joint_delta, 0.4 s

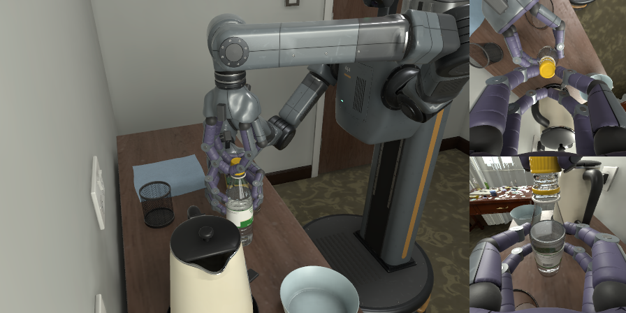R joints 38 -2 -41 96 64 -60 59, 626 315 116, 9 95 -29, 100 -10 0, 53, tips 22 -36 175, 22 36 175, -22 38 176, -22 -38 176. L joints -33 136 32 76 -51 90 152, 641 337 232, 0 -1 -100, -77 64 0, 25, tips 22 21 176, 22 -23 176, -22 -7 171, -22 7 171. Torso joints 459. Camera 831 1007 640, -24 -84 -49, -96 29 -3

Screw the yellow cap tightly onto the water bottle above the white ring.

R500500500499501500499485t500515496i500477494m500475494r500525494 L499498498506498495501485t500476490i500534485m500517491r500483491
